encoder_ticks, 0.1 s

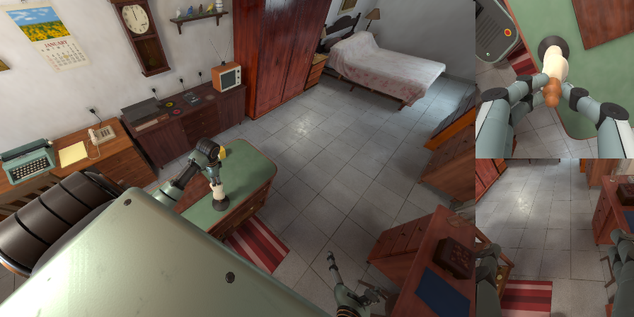R joints -52 0 126 -39 -18 135, 329 -298 304, 85 -18 -50, -23 -97 -3, 126, tips 0 -75 146, 12 74 147, -12 74 147. L joints -1 22 105 23 -103 -127, 410 321 281, 0 1 -100, 68 73 1, 12, tips 0 14 145, 12 -15 146, -12 -15 146. Torso joints 890. Base. Head 30 52. Camera 116 12 967, 53 32 -78, 50 -87 -1
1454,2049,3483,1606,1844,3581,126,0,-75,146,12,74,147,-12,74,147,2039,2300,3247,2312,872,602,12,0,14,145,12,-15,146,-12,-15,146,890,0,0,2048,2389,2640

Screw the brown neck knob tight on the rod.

1454,2048,3483,1606,1845,3580,126,0,-75,146,12,74,147,-12,74,147,2039,2297,3247,2310,873,381,1,0,5,142,12,-7,144,-12,-8,144,890,0,0,2048,2388,2640
